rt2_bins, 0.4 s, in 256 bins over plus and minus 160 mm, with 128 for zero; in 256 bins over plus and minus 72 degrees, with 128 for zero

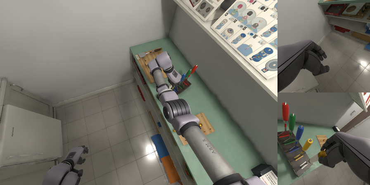R 599 -292 326, 0 0 -100, -56 -83 0, 19, tips 15 29 124, 22 65 125, 5 63 124, -12 42 56, -28 40 51. L 195 337 214, -21 0 -98, -98 4 21, 26, tips 15 -26 124, 22 -68 126, 5 -68 126, -11 -40 66, -27 -38 59. Base. Camera 222 -7 993, 44 -5 -90, -11 -99 0

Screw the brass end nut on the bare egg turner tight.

0 129 128 128 128 128 188 183 128 123 128 128 132 128 128 132 128 128 128 128 128 128 128 128 128 128 128 128 128 184 128 128 128 128 128 128 128 128 128 128 128 128 128 128 128 128 128 128
